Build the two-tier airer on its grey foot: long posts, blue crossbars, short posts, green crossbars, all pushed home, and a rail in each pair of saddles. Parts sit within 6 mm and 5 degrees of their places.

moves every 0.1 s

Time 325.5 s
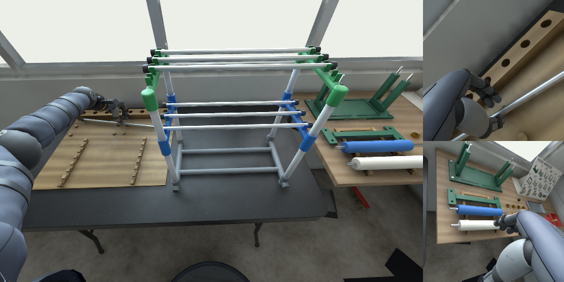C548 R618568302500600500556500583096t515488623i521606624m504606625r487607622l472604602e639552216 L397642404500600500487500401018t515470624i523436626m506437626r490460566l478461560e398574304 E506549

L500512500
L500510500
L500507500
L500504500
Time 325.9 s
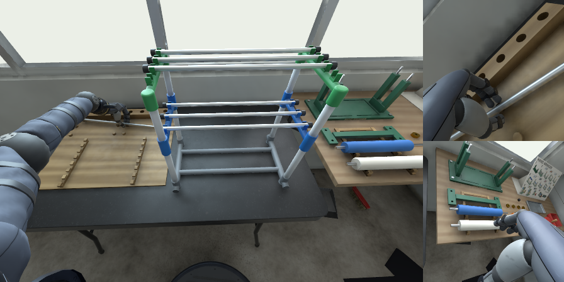C548 R618568302500600500556500583096t515488623i521606624m504606625r487607622l472604602e639552216 L397646404500600500486500401018t515470624i523436626m506437626r490460566l478461560e400576305 E506549

L500501500
hold
hold
Lt500495500i500506499m500506499
hold
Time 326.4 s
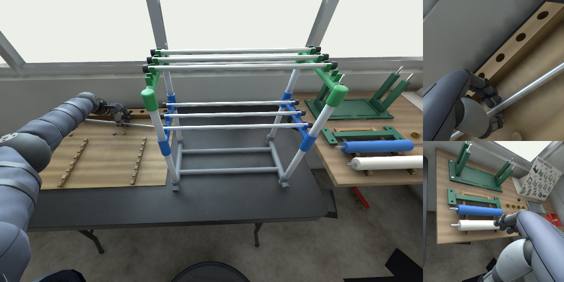C548 R618568302500600500556500583096t515488623i521606624m504606625r487607622l472604602e639552216 L397646404500600500486500401018t515470624i523437626m506437626r490460566l478461560e400577305 E506549

Li500506500
Lt500496500i500504500m501500500
Lt501496499i500501499m500502499l501500499
Lt501489497i499504498m500505498r500500498l501500497
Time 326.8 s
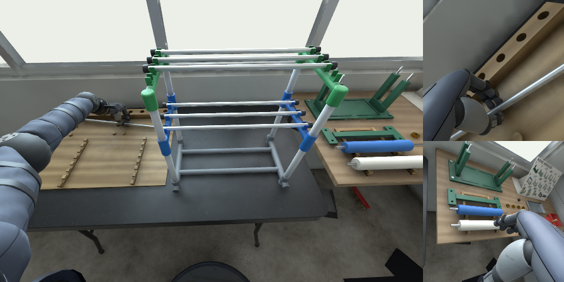C548 R618568302500600500556500583096t515488623i521606624m504606625r487607622l472604602e639552216 L397646404500600500486500401010t515466625i524442626m506440626r490460566l478461560e400577305 E506549

Lt502484494i498508497m499509496r500500497
Lt502484494i498509497m500510496
L500498499t501487495r500500497l501500497
L500495499t501490496i499508497m500509496r500500497
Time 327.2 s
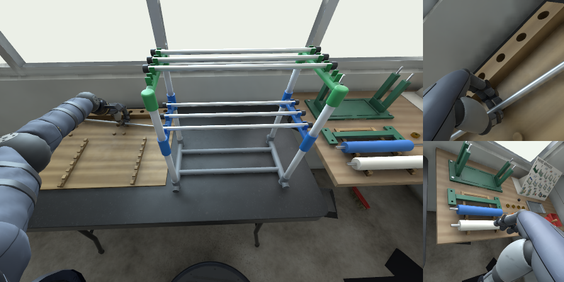C548 R618568302500600500556500583096t515488623i521606624m504606625r487607622l472604602e639552216 L396646404500600500486500401007t515463624i523441625m506441626r490460563l479461557e400576305 E506549

L501489500t501488496i499509497m499510496
L500481500t501485495i499509497m499509496r500500497l500500498
L500473500t501489496i499506498m499506497l500500498e488482495
L502465500500499500500t501488496r500500497l500500498
